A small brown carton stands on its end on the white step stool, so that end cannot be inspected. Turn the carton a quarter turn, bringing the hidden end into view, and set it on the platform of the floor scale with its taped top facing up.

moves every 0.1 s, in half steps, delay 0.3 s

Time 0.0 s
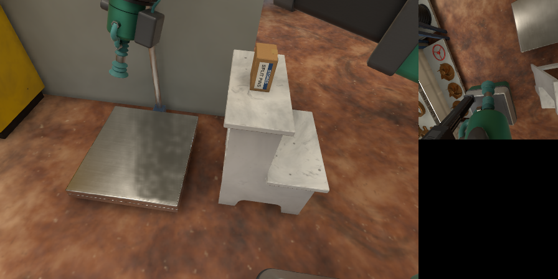C548 R468549320472594483519523595040e501505312

hold
R512498510504502503500
R534496528511504506500
R557496545518506511500
R575498558522508514500
R586502566523508516500
R589506569523508516500
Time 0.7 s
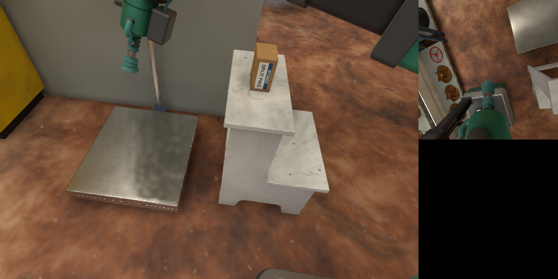C548 R473549324469594488520519596040e504505313

R592510567524508514500
R594514568522508514500
R592518565520508514500
R590520563516506511500
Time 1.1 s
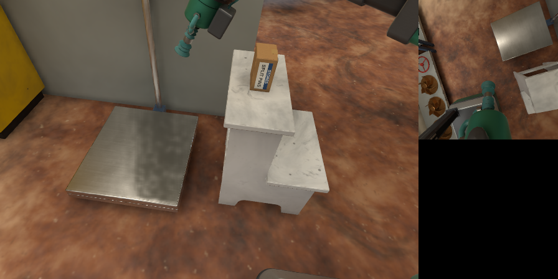C548 R493550339456590508525504597040e530508316

R592524565516504513500
R590526565514504513500
R590532565514504515500
R588534565512502514500
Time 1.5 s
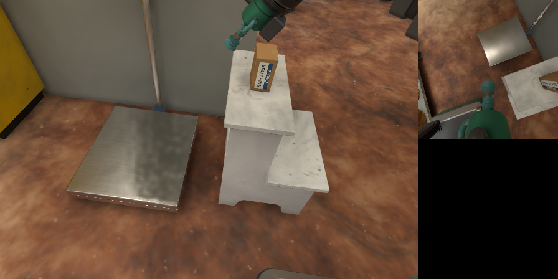C548 R513554353448583521529494596040e549514321

R588536566511500516500
R586540566511500516500
R584544566509500518500
R580546565509498520500
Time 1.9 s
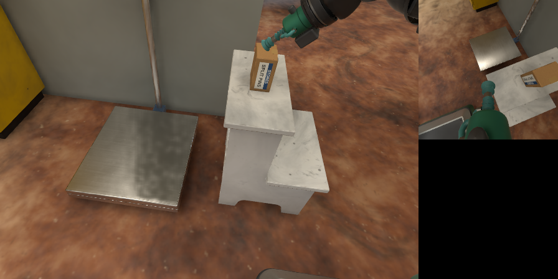C548 R532561367439574528531489594040e567523330

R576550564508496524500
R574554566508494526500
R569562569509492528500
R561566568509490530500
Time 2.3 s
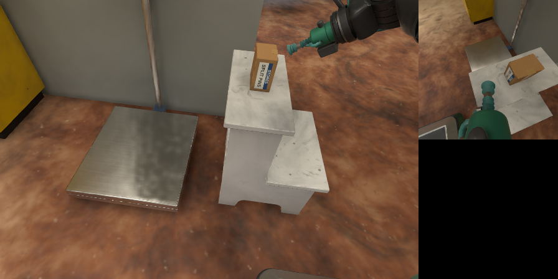C548 R547570380430564532532488594040e581532338

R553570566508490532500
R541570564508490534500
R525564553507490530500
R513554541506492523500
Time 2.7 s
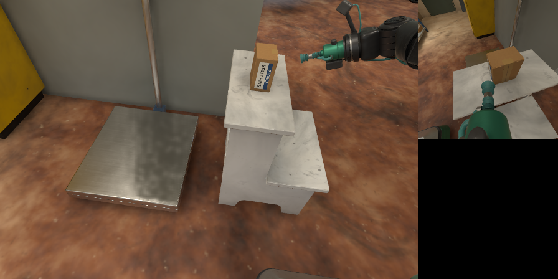C548 R562585396414542530528489595040e602557358

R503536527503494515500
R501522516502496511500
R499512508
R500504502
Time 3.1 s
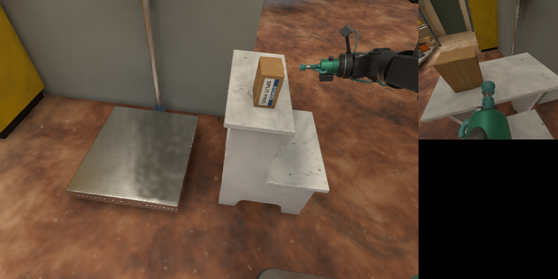C548 R566596405407525526525490596040e608572368

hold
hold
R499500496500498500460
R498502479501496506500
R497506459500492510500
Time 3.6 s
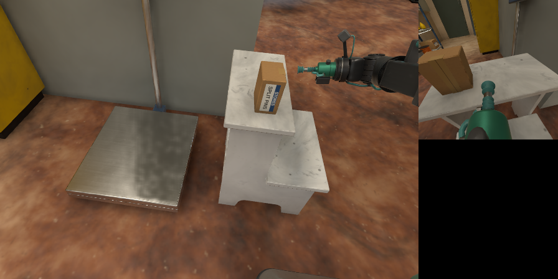C548 R566598406406522525524490597040e609577371

R492508442501490516500
R484508432502486521500
R473508436502486521500
R465508447503488519500
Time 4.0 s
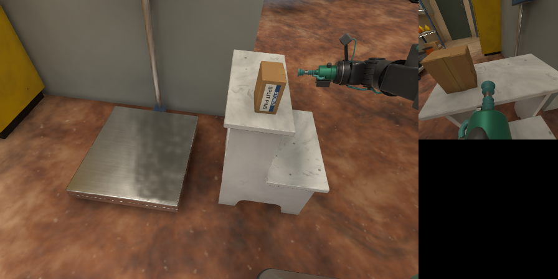C548 R565599402404518522521490597000e609579369

R460506464502490513500
R457504478501494508500
R459502489
R466502496
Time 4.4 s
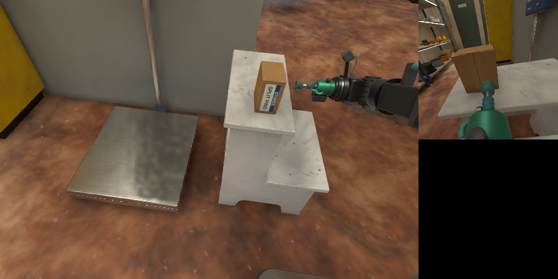C548 R560600389401504514513491599000e606586360

R474500499
R484500501
R492500501
hold
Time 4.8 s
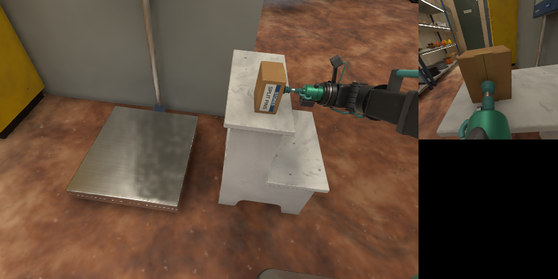C548 R552601386401500511511491599000e599588359

hold
R498480502499500494500
R496458501498500487500
R489438502498500477500
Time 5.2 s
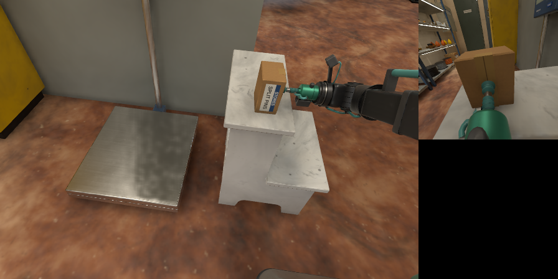C548 R549601386401500511511491599000e597588359

R483430505497500469500
R466428510496500465500
R448434517496500465500
R427448523497500463500
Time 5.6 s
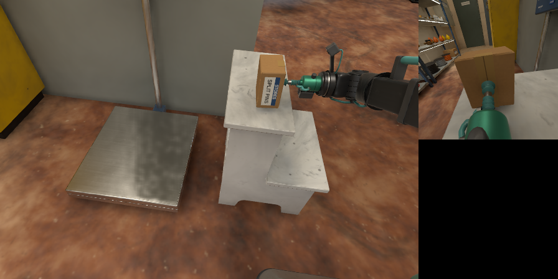C548 R548592386402514511510491599000e594571359

R410464529497500463500
R397486532496500465500
R394504534495502469500
R394520534497502473500
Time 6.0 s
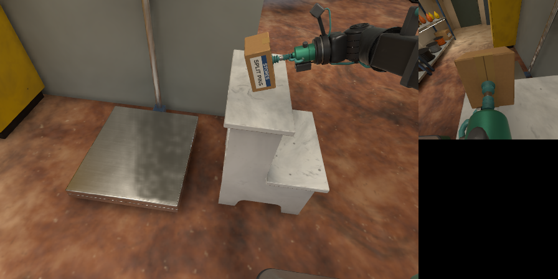C548 R538580389408537510507492599000e584555361

R395532532496500475500
R401542531498500477500
R405546532498500479500
R407552530497500483500
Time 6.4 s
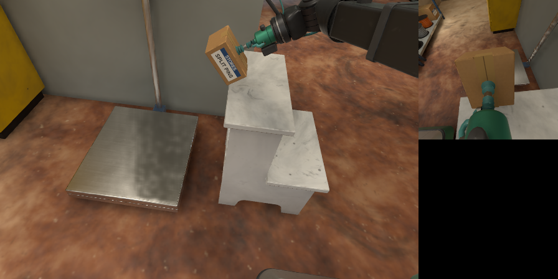C548 R515580396419559509506493600000e560546368

R408558528499500486500
R410562527499500486500
R412566527499500484500
R418570526499500484500
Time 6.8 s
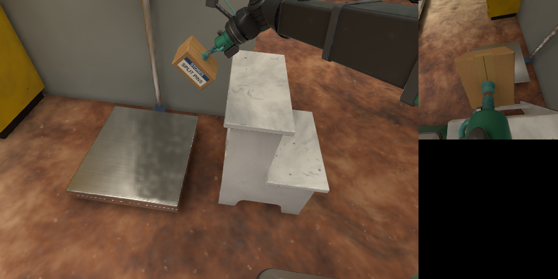C548 R492592404431572508505494600000e532553378

R418572526499500486500
R420574526499500486500
R422576525497500483500
R425580523497500481500
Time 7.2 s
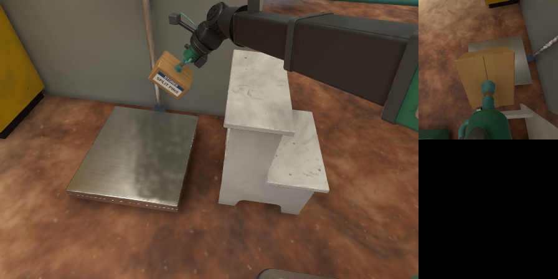C548 R475605408439579507504494600000e516560384

R425582523497500481500
R433584523498500479500
R436586519498500475500
R438590519497500471500
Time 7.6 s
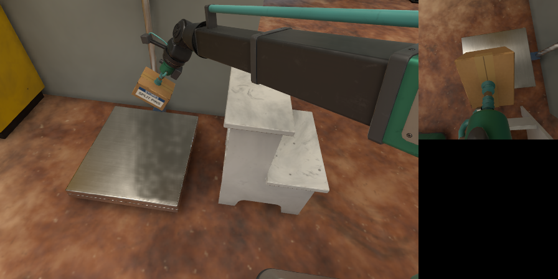C548 R458622414449586505504496600000e495573391

R442592518495500469500
R446596517496500465500
R452592516497500463500
R461586511496500465500
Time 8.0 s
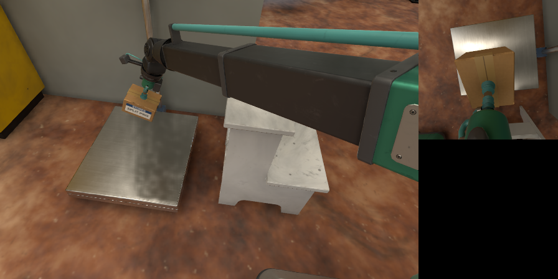C548 R444641418465594504503497600000e475587397

R472580509495500469500
R481568505498500479500
R491554504
R496538499
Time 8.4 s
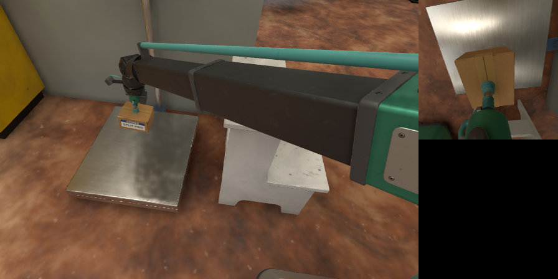C548 R433663421494600501503500600000e449607404

R498522500
R500508500
hold
hold
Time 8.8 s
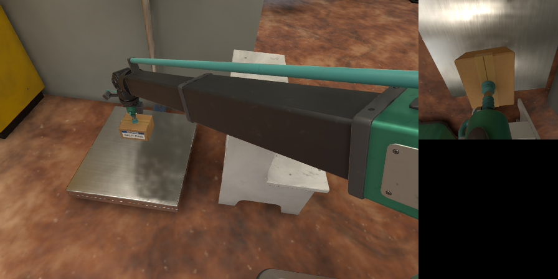C548 R431674422500600500503500600000e446615405

hold
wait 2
R500506500e500504502
R500518500e498520500
R500534500e498536500
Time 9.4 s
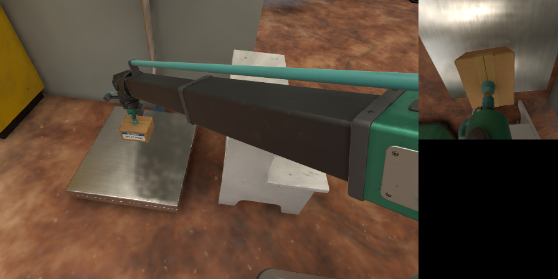C548 R431675422500600500503500600000e446616405

R500546500e498546500
R500554500e498554500
R500554500e498554500
R500548500e500548500
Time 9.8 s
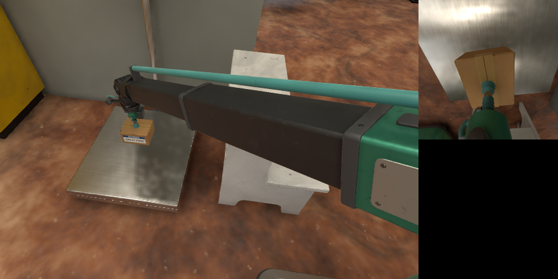C548 R431682422500600500503500600000e446624405

R500538500e498538502
R500538500e500540500
R500540500e500542500
R500540500e500542500
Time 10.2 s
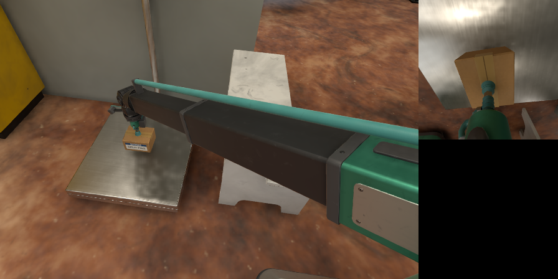C548 R431693422500600500503500600000e446634405

R500534500e500536500
R500520500e498522498
hold
R500498500
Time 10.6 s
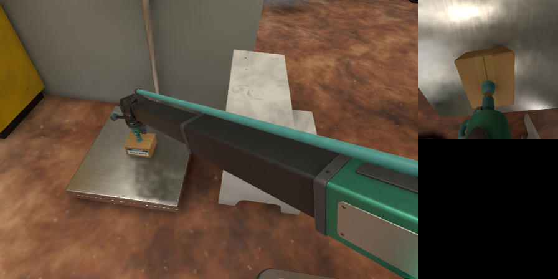C548 R431701422500600500503500600000e446641405

hold
hold
hold
R500500500
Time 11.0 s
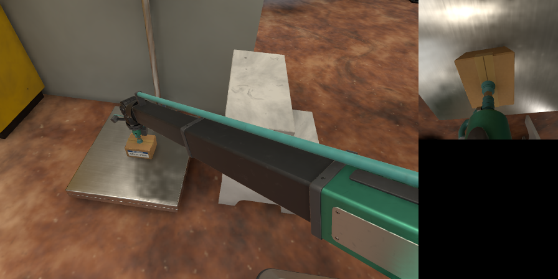C548 R431703422500600500503500600000e446644405

R500504500
R500508500
R500510500
R500510500
R500498500
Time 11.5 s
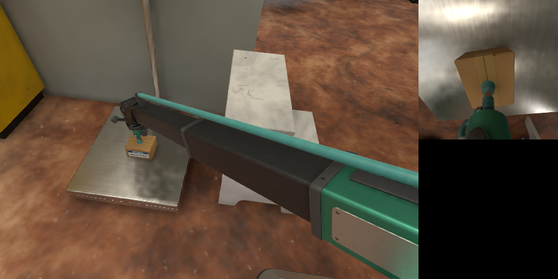C548 R431704422500600500503500600000e446645405

hold
hold
hold
hold
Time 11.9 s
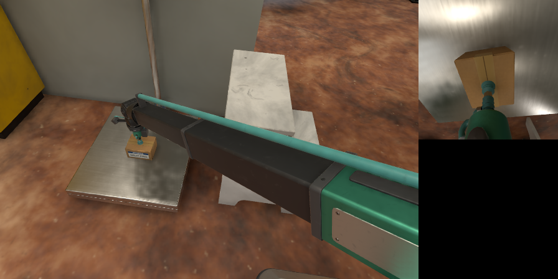C548 R431705422500600500503500600000e446646405

hold
R500500500500500500530
hold
hold
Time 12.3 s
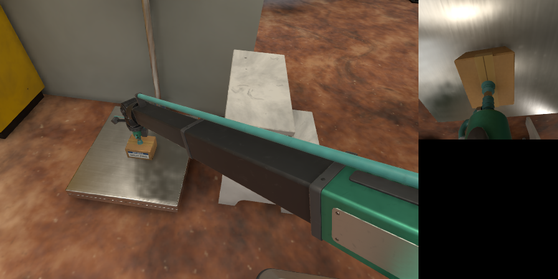C548 R431705422500600500503500600000e446646405

hold
hold
hold
hold
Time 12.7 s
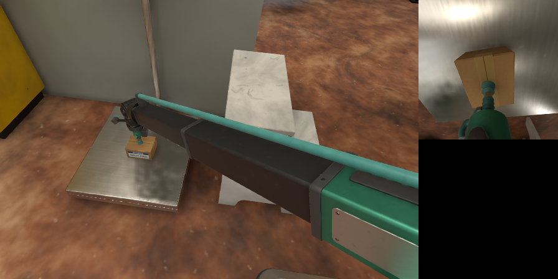C548 R431705422500600500503500600040e446646405

hold
R500480500505500505500
R500460498510500510500
R503446496518500515500
R503444496523500518500
